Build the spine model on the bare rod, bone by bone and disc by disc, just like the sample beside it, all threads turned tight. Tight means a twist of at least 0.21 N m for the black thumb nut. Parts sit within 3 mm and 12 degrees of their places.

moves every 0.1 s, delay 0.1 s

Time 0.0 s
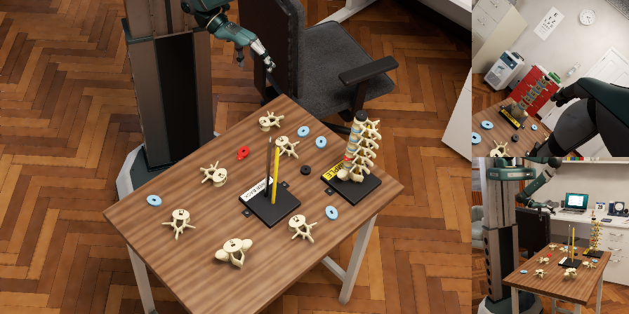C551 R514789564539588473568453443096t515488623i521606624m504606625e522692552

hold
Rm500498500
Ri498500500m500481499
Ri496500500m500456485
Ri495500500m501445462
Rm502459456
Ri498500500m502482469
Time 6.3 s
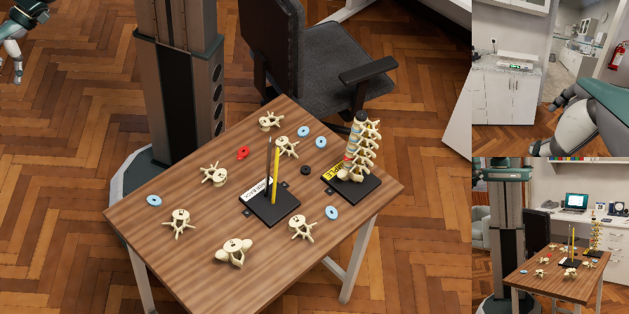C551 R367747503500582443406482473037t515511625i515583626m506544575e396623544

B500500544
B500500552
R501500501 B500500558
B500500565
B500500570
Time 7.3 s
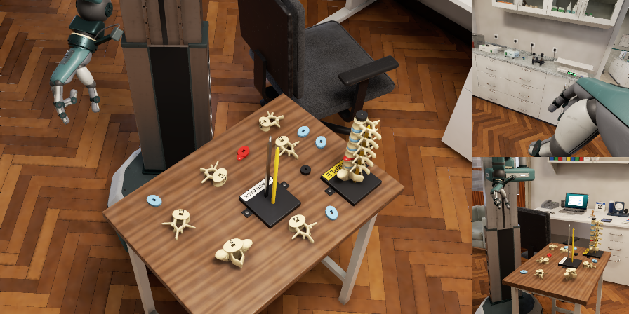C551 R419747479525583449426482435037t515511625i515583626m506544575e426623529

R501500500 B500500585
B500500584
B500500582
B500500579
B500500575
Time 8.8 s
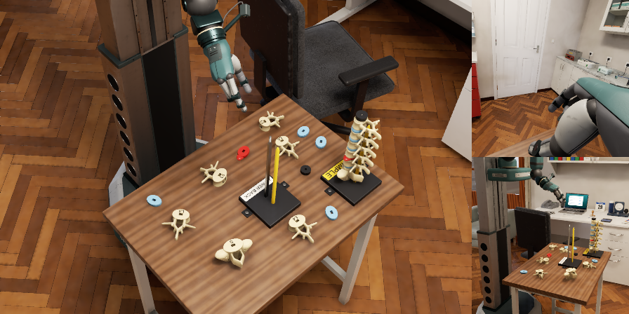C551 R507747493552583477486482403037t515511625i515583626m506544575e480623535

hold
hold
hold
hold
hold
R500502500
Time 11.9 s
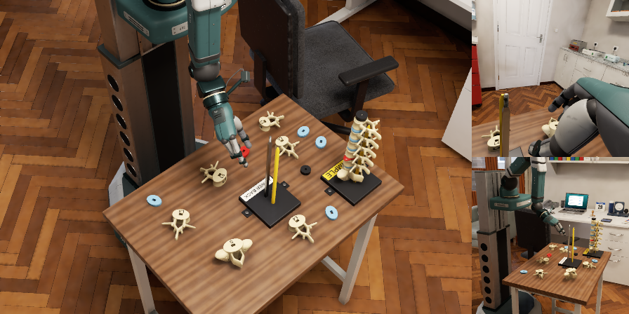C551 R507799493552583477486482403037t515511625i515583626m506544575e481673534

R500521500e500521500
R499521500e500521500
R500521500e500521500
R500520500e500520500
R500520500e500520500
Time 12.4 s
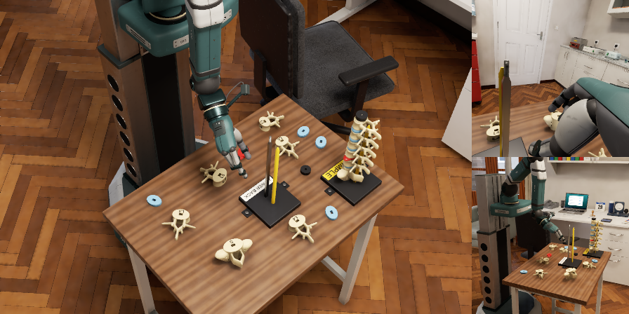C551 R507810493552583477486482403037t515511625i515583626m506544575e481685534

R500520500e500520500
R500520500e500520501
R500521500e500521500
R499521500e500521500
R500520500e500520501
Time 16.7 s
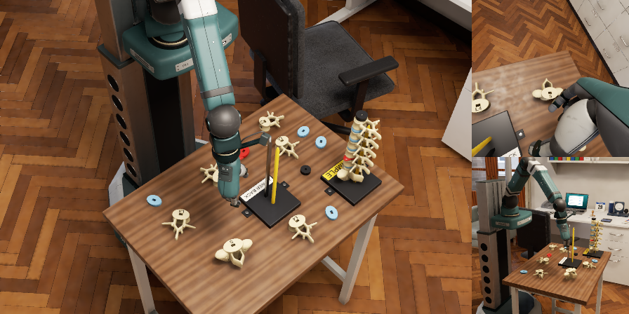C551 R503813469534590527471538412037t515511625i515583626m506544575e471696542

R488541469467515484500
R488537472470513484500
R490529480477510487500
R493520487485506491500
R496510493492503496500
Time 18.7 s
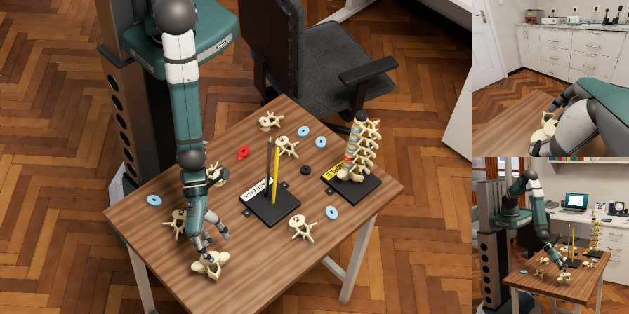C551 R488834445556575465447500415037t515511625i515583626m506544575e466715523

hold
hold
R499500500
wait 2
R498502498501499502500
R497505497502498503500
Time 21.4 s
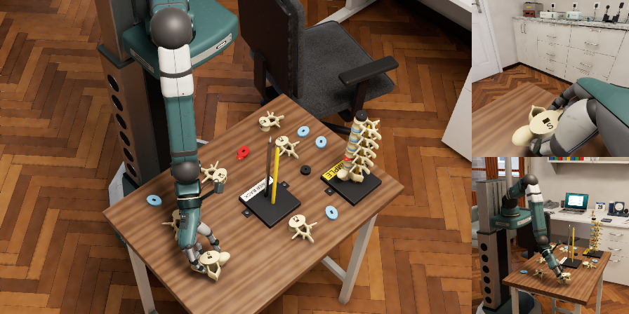C551 R484842443552579468448500415031t515516625i515579626m506544575e465721519

Rt500503500i500494500
Rt500504500
Rt500502499
Rt501510498i501490498m500500498
Rt502517496i502483496m500500497
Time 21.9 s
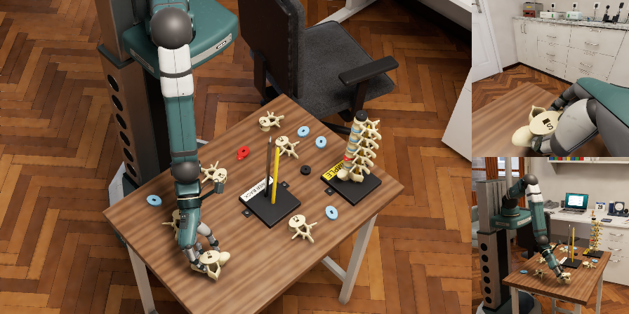C551 R484842443552579468448500415027t515518624i515575626m506544574e465721519

Rt501520496i502481495m500500497
Rt501520496i502480495m500500497
Rm500500497
Rm500500497
Rm500500497
hold
R500498501m500500497
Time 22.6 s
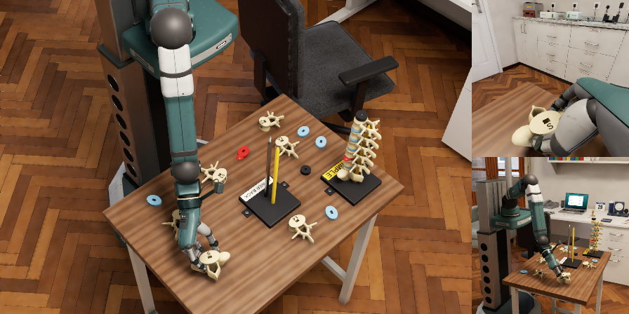C551 R484842443552579468448500415024t515519624i515573625m506544568e465721519

R500494501
R502485503m500500497
R506475507500499500500
R511466515501497500500
R516458521501496500500m500501498
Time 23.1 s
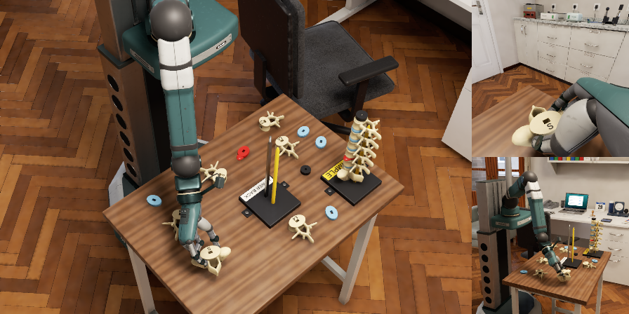C551 R485836444553579469449500414024t515520624i515573625m506544564e465716522

R520453525501495500500
R521452527501495500500
R522452528501494500500
R523452529501494500500
R524452529501494500500
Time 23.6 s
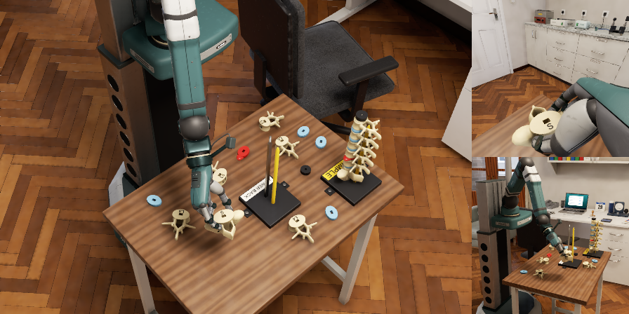C551 R494812457554580474456501410024t515520624i515573625m506545562e467696541

R523452528501494500500
R523452528502494500500
R524451529502493500500
R524454530501493500500
R525459532500492500500
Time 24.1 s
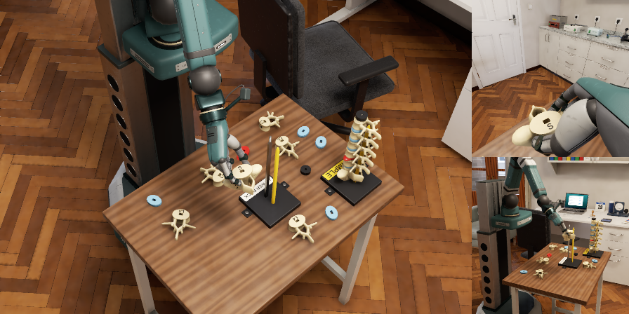C551 R507785474557580482467502406024t515520624i515573625m506545562e463679572

R527466535500491500500
R529476539499490499500
R527486537498491498500
R522496530498493498500
R515501520499495499500
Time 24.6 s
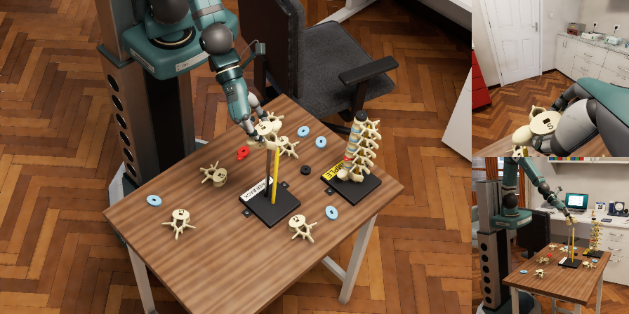C551 R518772491559580488480501402024t515520624i515573625m506545562e458676587

R508504510
R504503503
hold
hold
hold
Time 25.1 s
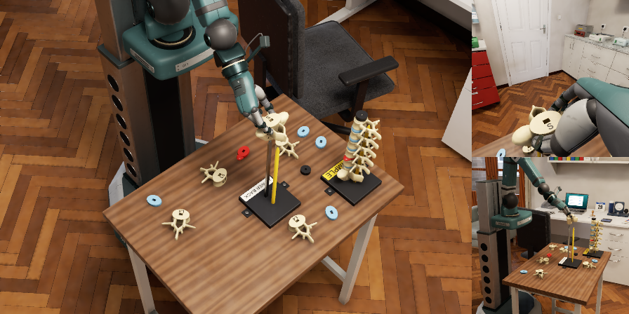C551 R522773497561579490484500401024t515520624i515573625m506545562e458676588

R500501500500499500500
R500502500499499500500
R500504500
R500505501499499500500
R500505501
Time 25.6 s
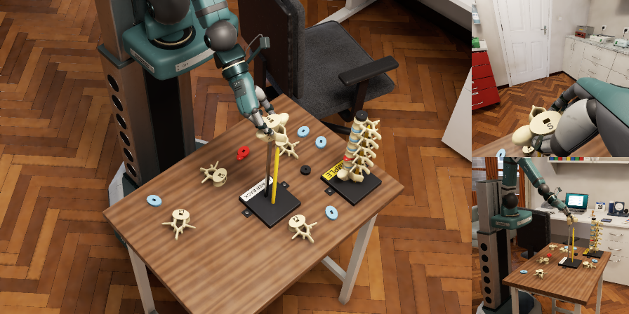C551 R522774497560579490485499401024t515520624i515573625m506545562e459676588

R500503500
hold
hold
hold
R500502500
R500505500
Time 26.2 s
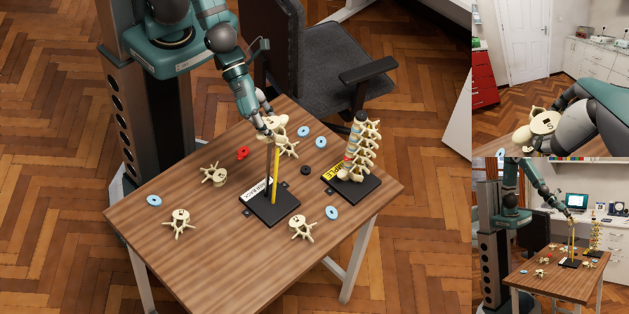C551 R522775497560579490486498401024t515520624i515573625m506545562e459676586

R500509500
R500512500
R500516500
R500519500
R499525500
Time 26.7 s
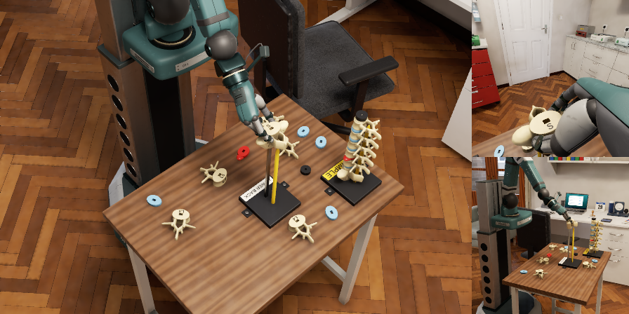C551 R522782497560579490486498401024t515520624i515573625m506545562e462677582

R499532500
R500536500
R500538500
R500538500
R500538501
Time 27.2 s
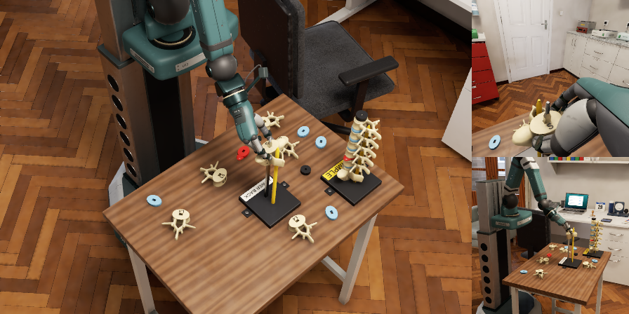C551 R522802497560579490486498401024t514520624i515573625m506545562e472683564

R500538501
R499538500
R500538500
R500538500
R499538500
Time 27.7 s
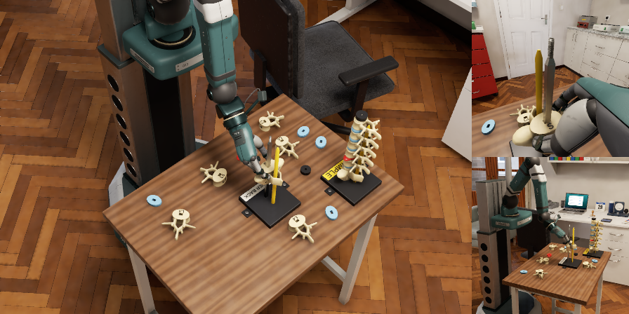C551 R522820497560579490486498401024t514520624i515573625m506545562e481693549

R499537500
R500532500
R500526500
R499517501
R499509500
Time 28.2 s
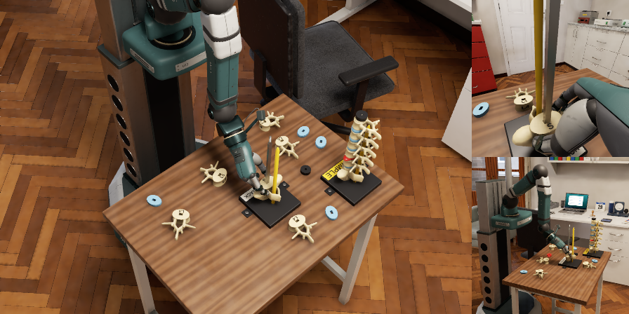C551 R522837497560579490486498401024t514520624i515573625m506545562e489709536

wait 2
R500500500
Rt500520496
Rt500515497i502485497
Rt500505499i501495499
Rt500499500i500501500
Rt500497500i500503500
Rt500495500i500505500
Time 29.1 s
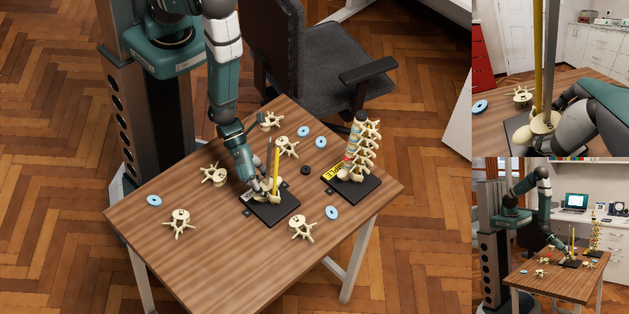C551 R522838497560579490486498401026t514518624i515575625m506545562e490711534

Rt500491500i500509500m500499505
Rt500493500i500509500m500498507
Rt501496500i501505500m500499508
Ri501501500m500500506
Ri500499500m500500505
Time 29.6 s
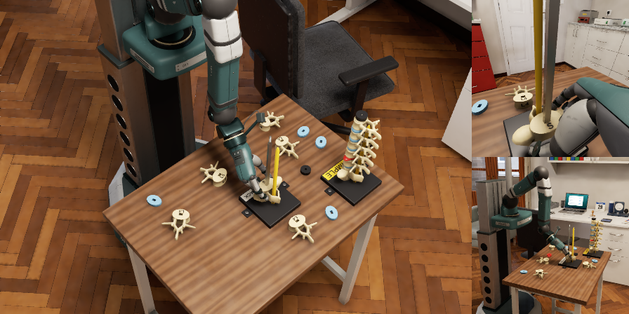C551 R522838497560579490486498401038t515510624i515584625m506543570e490711534

Rm500500503
hold
hold
R498496500500501499500
R496491501
R489483502500502500500
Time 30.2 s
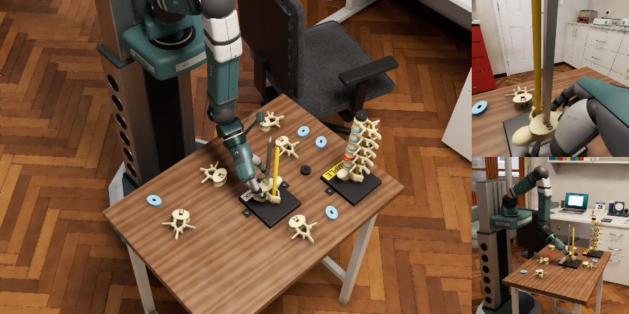C551 R521837497561579489485498401038t515510624i515583625m506543574e489711535

R482475503500503500500
R479468504500504501500
R481461503499503501500
R491453500498500502500
R503446498498496504500
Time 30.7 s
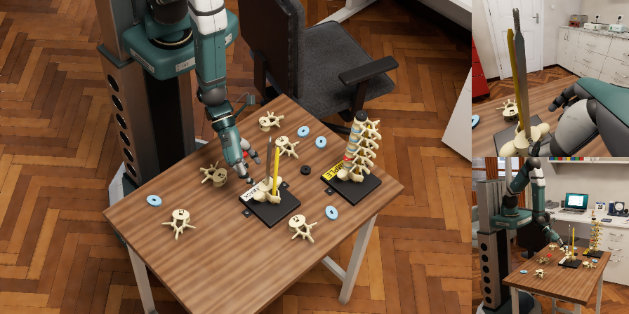C551 R513821498559579486480497402038t515510624i515583625m506543574e480697544

R511442496498494505500
R515439496497492505500
R518439496496491506500
R520442497495490507500
R522449497495488508500
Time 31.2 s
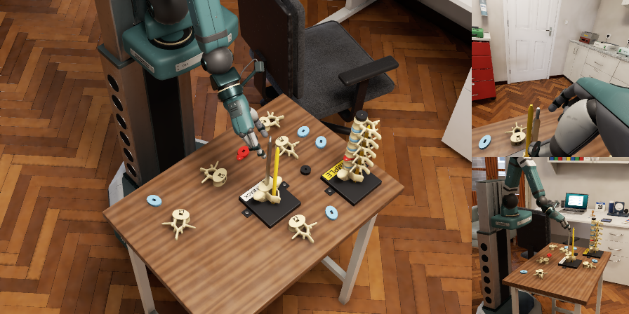C551 R520787496552584488496489401038t515510624i515583625m506543574e464678578

R524463497495487510500
R528490495494484512500
R531517493493482515500
R534538492493480517500
R535548492493479517500
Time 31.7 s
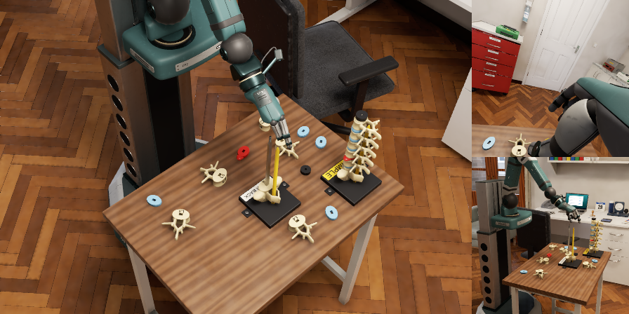C551 R532783494536593491525481405038t515510624i515583625m506543574e466678578

R535553493492478517500
R535554493492478517500
R534555494492477517500
R534555494492477516500
R534555494491477516500
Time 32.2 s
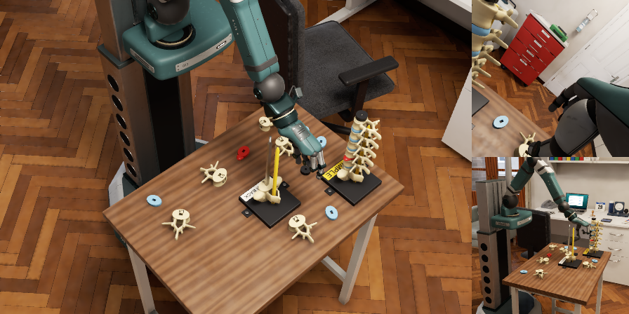C551 R551814489506599485570485430038t515510624i515583625m506543574e490695553

R533555494491477515500
R532553495492478514500
R529549496493480513500
R522537497494485510500
R515525498496490506500
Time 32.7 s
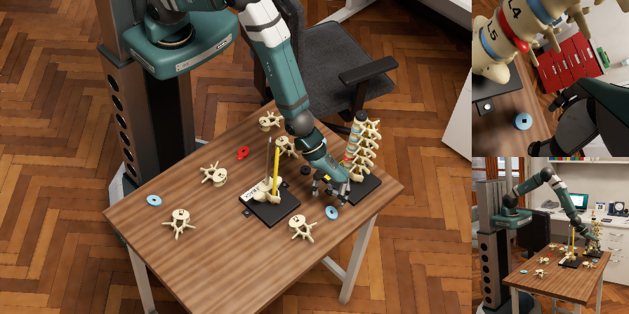C551 R564838486490596472592498460038t515510624i515583625m506543574e505713544

R507512500498495502500
R503504501499498500500
hold
R500500500500500500500
hold
Rt500505500i500495500
R500505500
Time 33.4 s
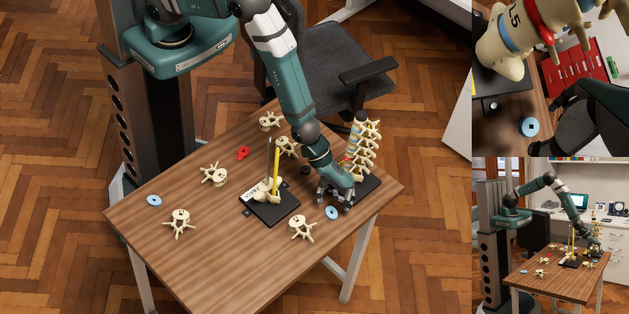C551 R567843485489594469594500466038t515510624i515583625m506543574e509719543

R499510500i500495500
R499516499t500504500i500496500
R499518499t500501500i500498500
R500515500t500507499i501493499m500500499
R500508500t500502500i500497500m500500501
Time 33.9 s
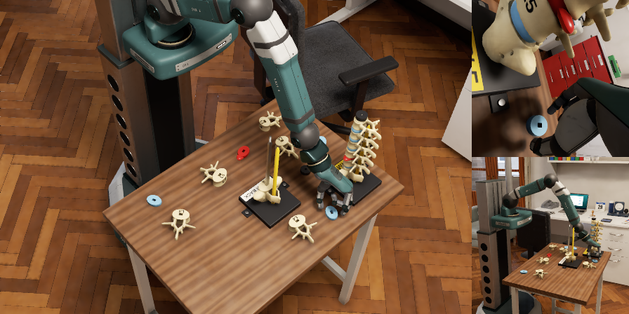C551 R567849485488594469594500466029t515516624i515577625m506543574e510724541

R500504500t500509499i501491499m500500499
Rt500499501i500503501m500500501
Rt500498501i500504501
Rt500495501i499507501
Rt500504500i499497500
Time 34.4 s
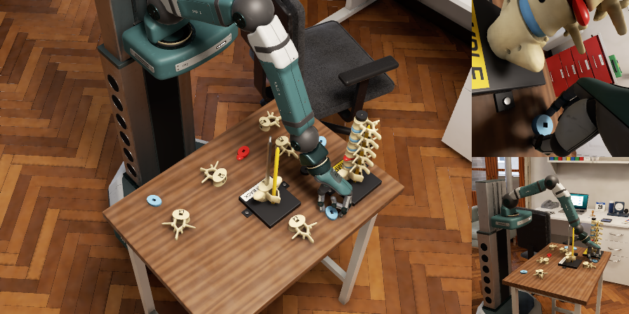C551 R567851485489594468594500466023t515520624i515573625m506543574e511725541

Ri500495500
Rt500506500
Rt501506500i501494500
Rt501505500i501494500
Rt501501500i501497500
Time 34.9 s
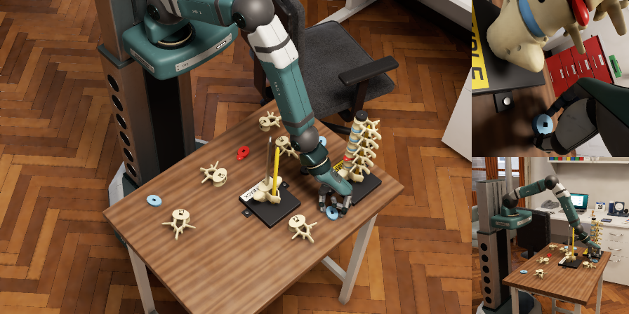C551 R567851485489594468594500466019t514523625i515572626m506543574e511725541

Rt501505499i501494499m500500498
Ri501493498m500500497
Rt501507498i501492498m500500497
R499502500503503499500m500500497
R499501499507508497500t501506499m500500497
R498501498512516494500
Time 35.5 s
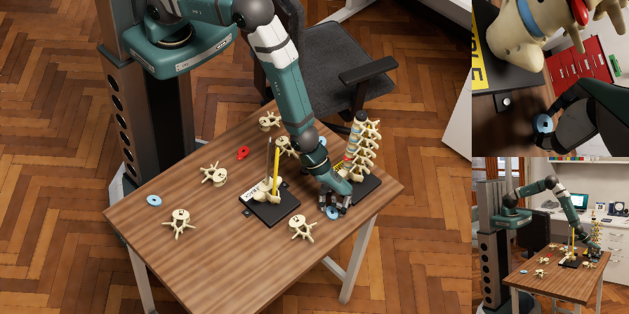C551 R567851485489595470594500465017t515525624i515570625m506543571e511725541

R498501496515522491500m500500497
R497501496517527489500
R497501496517529487500
R497501497515529486500
R496501498512526485500
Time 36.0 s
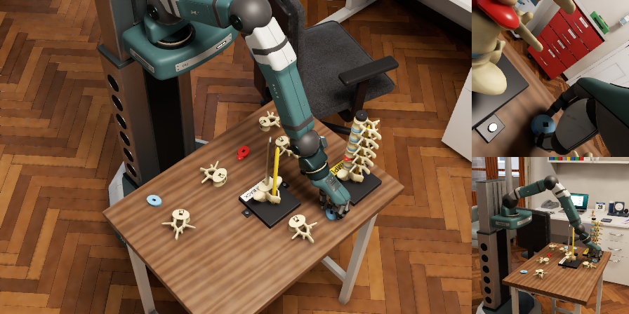C551 R567851484499600498572499431017t514524624i515570625m506543567e509726539

R497501499509520488500
R498501499506513492500
R499502500503506496500i500494499
Rm500501500
Ri501493499
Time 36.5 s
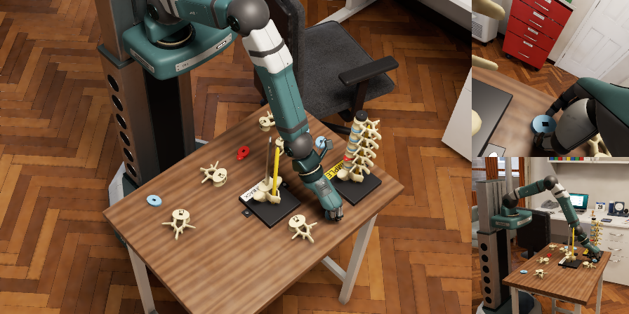C551 R566851484518598510547500412017t514525624i515570625m506543567e508726538

R500501500500500500500
Rt501505499i501495499
Rt500502500i500498500
Rt500499500i500501500
Rt500497500i500503500
Rt500495500i500505500
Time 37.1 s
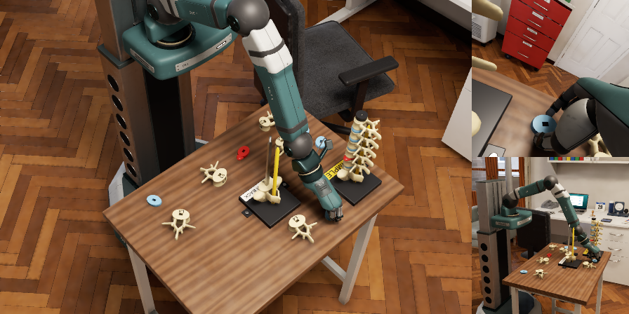C551 R566851484518598510546500411019t514524624i515571626m506544567e508726538

Rt500490500i499509500m500499503
Rt501489500i500509500m500499505
Rt501491500i500507500m500500505
Rt501494500m500500504
Ri500503500
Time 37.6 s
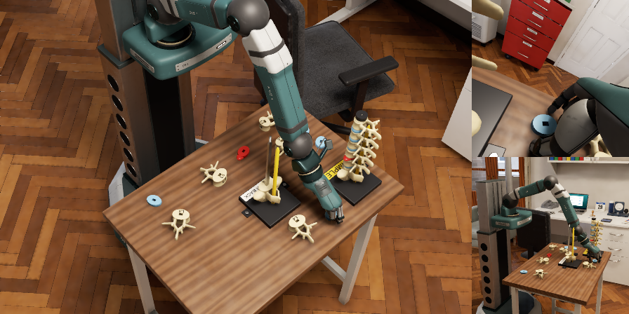C551 R566851484518598510546500411034t515513624i515580625m506544572e508726538

Rt500501500i500502500m500500502
R500500500t500510499i501493499m499500500
Rt500518498i501484498m500500497
R500499500t501522497i502479497
R500498500500502498500t499496501i499504501m500500501
R498498500502509492500t499490501i499510501
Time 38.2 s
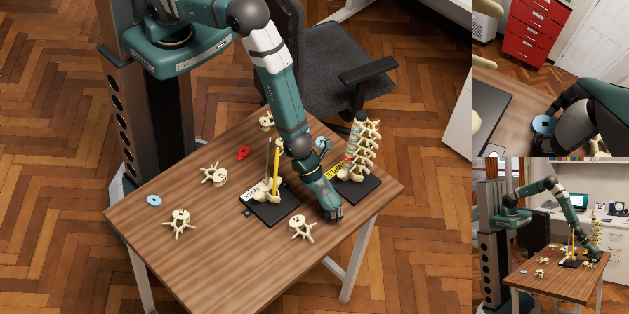C551 R566850484518598510546500411017t516525623i516569624m506543571e508725538

R497499500504517485500t499488501i499511501
R495501500506522479500t500495500i500504500m500500501
R494503500506523477500t500499500
R496504500505517482500i500498500
R498504500503509490500t500501500
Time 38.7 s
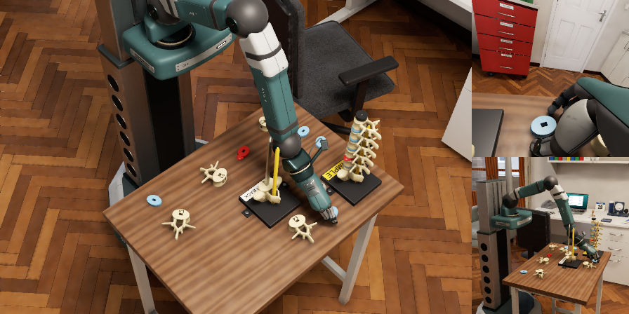C551 R566850484550586507515499401032t515515624i515579625m506543574e507727536

R499503501
R499502500500501499500t500501500
hold
hold
R500502500500501498500
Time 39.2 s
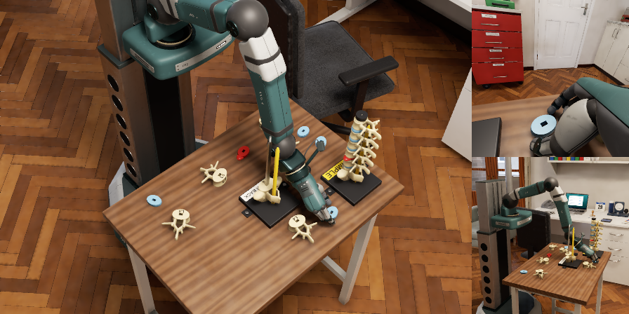C551 R566851484556583505509500400030t515515624i515578626m506543574e507728536

R500503500500503496500
R499503500500503496500
R499503500500503496500
R500503500
hold
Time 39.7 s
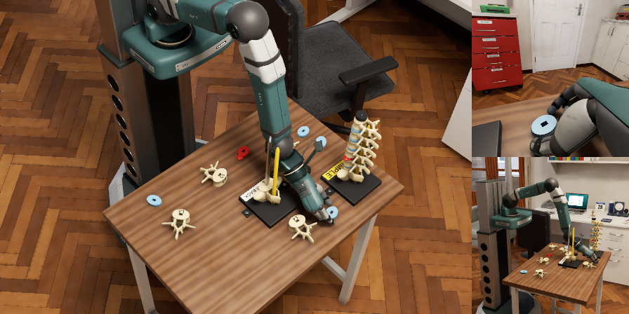C551 R566851484562578503504500400030t516516624i515578625m506543574e508730535

R500503500500500500500
hold
hold
Rt499505500i500495500
hold
Ri500495500
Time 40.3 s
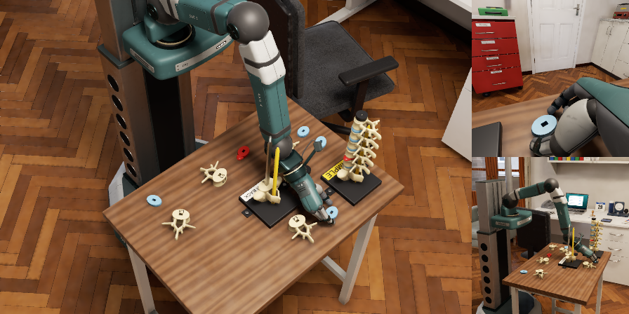C551 R566851484563578502504500400029t516516624i515577626m506543574e508730535

Rt499504500i500495500
Rt499504500i500494500
Rt499504500
Rt499505500i500494500
Rt499503499i500496499
Rt499506499i500492498m500500497
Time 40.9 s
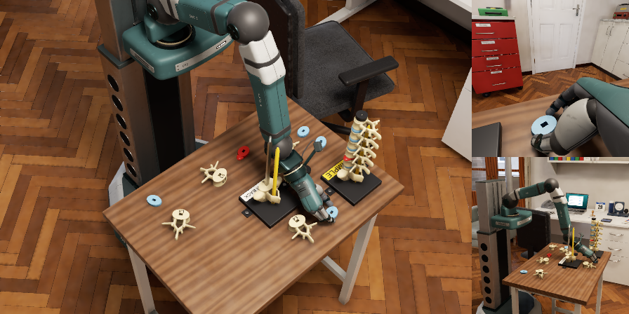C551 R566851484563578502504500400021t516521625i516572626m506543574e508730535

hold
R500502501t499508499i500492499m500500497
R500498501m500500497
R499491502500499501500
R497478505498498502500t500506499i501493499m500500497
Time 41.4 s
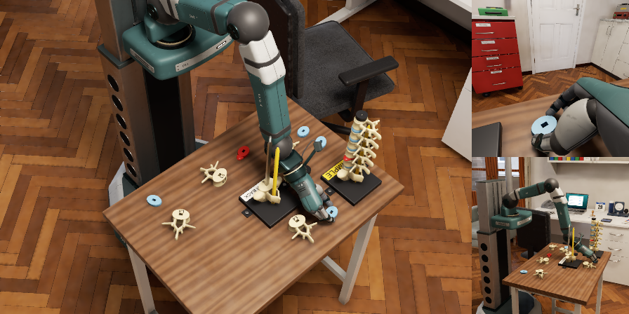C551 R566851484563578502504500400020t516521625i515571626m506543570e508730535

R495465510496496502500t500504499i501495499m500500497
R492455517493494503500
R489448523491492504500t500505499m500501500
R488445526490491505500m500500501
R488444526490491505500t500506499
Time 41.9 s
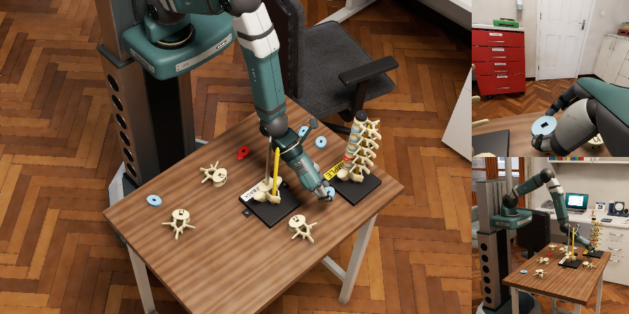C551 R562831491559581500512491401021t515521624i515570626m506544567e502712543

R487444524492493504500t501507499i501494499
R484444521496496503500t501508499m500500499
R479445515503502501500i500493499m500501498
R474448507509507500500
R466454500511512498500m500501498
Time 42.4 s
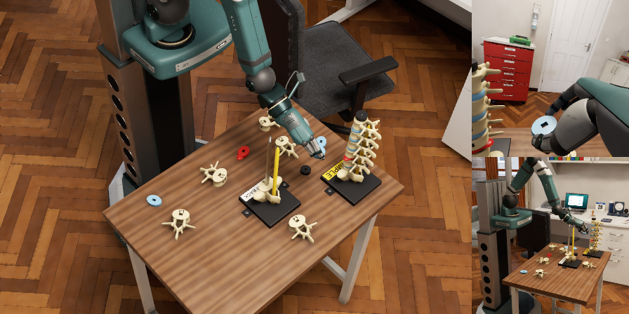C551 R552802502555584497521483404021t516521624i515571626m506544567e485688562

R457461495510515496500i501492498
R450470491508517495500
R448477489506517495500
R456486490504515496500
R467493492502511497500
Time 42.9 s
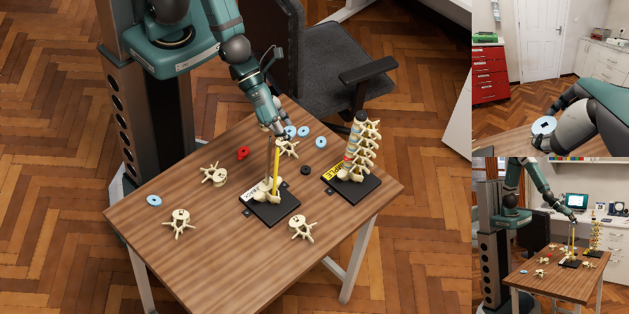C551 R530783499560580494494497400021t516521625i515570625m506545565e465678579

R481500494501506498500
R491503496t500506499i501494499
R497503498500501500500t500505499i501496499m500499501
Rm500499502
hold
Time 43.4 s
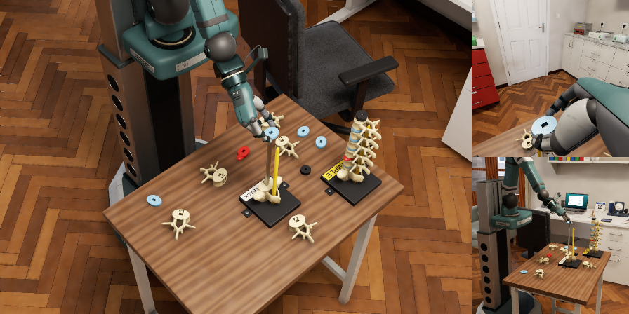C551 R521782497562578489483500401021t516521625i515570625m506545565e462677581

Rm500500502
hold
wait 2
R500502500
R500504500
R500504500
